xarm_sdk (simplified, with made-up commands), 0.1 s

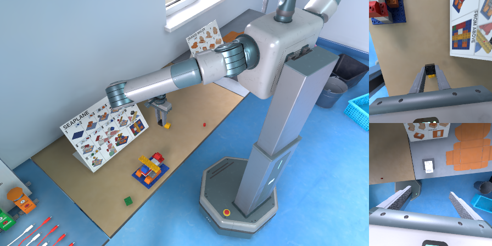R 414 -439 550, 0 0 -100, 0 -100 0, 128. L 410 364 89, 1 0 -100, 95 32 1, 30. Base. Camera -468 846 1168, 54 -40 -74, -59 -80 0
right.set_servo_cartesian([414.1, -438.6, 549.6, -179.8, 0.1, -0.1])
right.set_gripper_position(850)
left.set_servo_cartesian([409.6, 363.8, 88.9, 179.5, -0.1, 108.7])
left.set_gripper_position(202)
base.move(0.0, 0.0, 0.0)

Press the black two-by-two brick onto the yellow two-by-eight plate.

right.set_servo_cartesian([413.9, -438.4, 549.9, -179.9, 0.0, -0.1])
left.set_servo_cartesian([344.3, 418.6, 105.6, 180.0, 0.2, 107.4])
left.set_gripper_position(0)
base.move(0.0, -0.2, 0.0)
